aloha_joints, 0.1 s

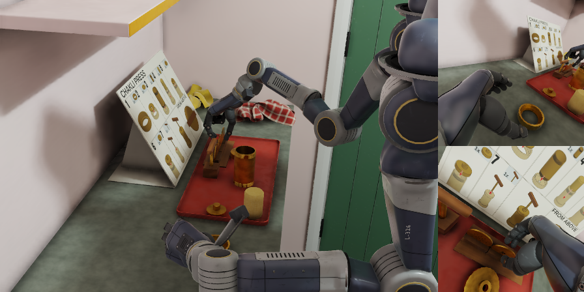R joints 25 37 8 62 20 -72 -45, 588 -401 865, 0 0 -100, 98 18 0, 22, tips 15 28 124, 24 65 126, 6 65 125, -10 40 66, -21 39 60. L joints 2 -2 18 89 70 -72 -33, 441 117 875, 1 -79 -61, -96 16 -23, 85, tips 15 3 124, 21 -97 126, 4 -97 125, -13 -97 122, -28 -98 106. Torso joints 639. Base. Camera 121 926 1511, 30 -85 -44, -94 -35 3
[0.040, -0.039, 0.321, 1.559, 1.225, -1.256, -0.571, 0.89, 0.015, 0.003, 0.124, 0.021, -0.097, 0.126, 0.004, -0.097, 0.125, -0.013, -0.097, 0.122, -0.028, -0.098, 0.106, 0.437, 0.650, 0.144, 1.080, 0.358, -1.255, -0.787, 0.23, 0.015, 0.028, 0.124, 0.024, 0.065, 0.126, 0.006, 0.065, 0.125, -0.010, 0.040, 0.066, -0.021, 0.039, 0.060, 0.639, 0.000, 0.000, 0.000]

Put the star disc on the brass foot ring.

[0.040, -0.039, 0.320, 1.559, 1.225, -1.255, -0.572, 0.89, 0.015, 0.003, 0.124, 0.021, -0.096, 0.126, 0.004, -0.097, 0.125, -0.013, -0.097, 0.122, -0.028, -0.098, 0.106, 0.437, 0.650, 0.144, 1.080, 0.358, -1.254, -0.788, 0.17, 0.015, 0.032, 0.124, 0.024, 0.060, 0.126, 0.006, 0.060, 0.125, -0.010, 0.040, 0.067, -0.021, 0.039, 0.060, 0.639, 0.000, 0.000, 0.000]
